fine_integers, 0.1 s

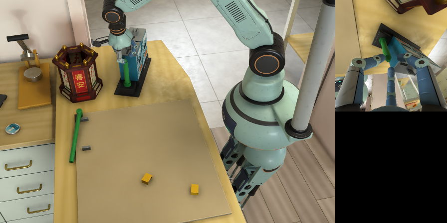R 466 -252 187, -10 -24 -97, -32 -91 26, 32, tips 0 -24 147, 21 12 147, -21 12 147. Base. Camera 524 940 1046, -14 -70 -70, -98 19 1
46553,-25155,18662,28390,-4901,-800,3223,0,-2390,14654,2121,1192,14680,-2091,1203,14685,0,0,0

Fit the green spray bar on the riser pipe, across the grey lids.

46062,-26706,21642,29081,-5012,-668,4610,0,-3189,14654,2721,1592,14680,-2791,1603,14685,3,-5,-1
